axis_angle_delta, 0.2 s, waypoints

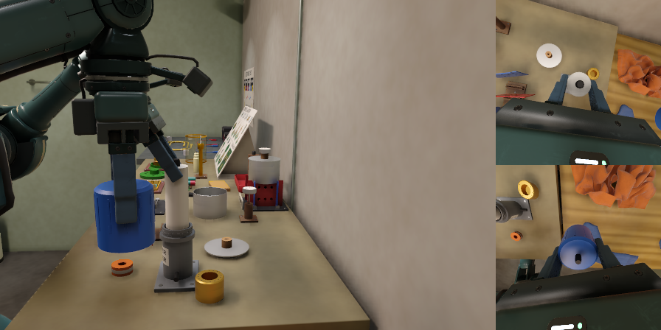R 446 -319 1055, 0 0 -100, 27 -96 0, 61. L 482 -89 1041, 53 0 -85, 1 -100 0, 39. Base. Camera 541 -732 1181, 10 98 -20, 99 -10 2

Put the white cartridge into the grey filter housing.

right position: 0.1 0.0 0.0; gripper: 5.1
left position: 0.1 0.1 -2.7; rotation: 0.65 0.70 0.29 0.1; gripper: 0.0
base: 0.0 0.0 0.0
